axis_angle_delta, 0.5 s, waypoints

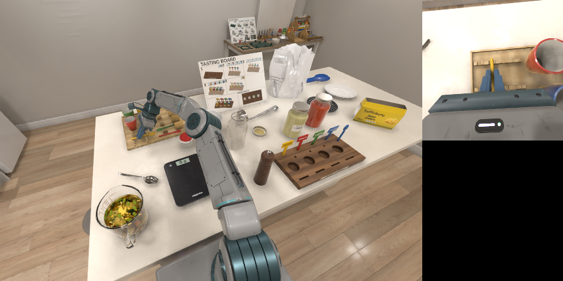R 760 175 29, -2 57 -82, 100 2 -1, 6. Base. Head -24 44. Camera -1 117 643, 66 -29 -69, -41 -91 0

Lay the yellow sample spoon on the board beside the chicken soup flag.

position: -1.1 -1.4 3.3; rotation: 0.27 0.67 -0.69 1.4; gripper: 0.0
base: 0.0 0.0 0.0
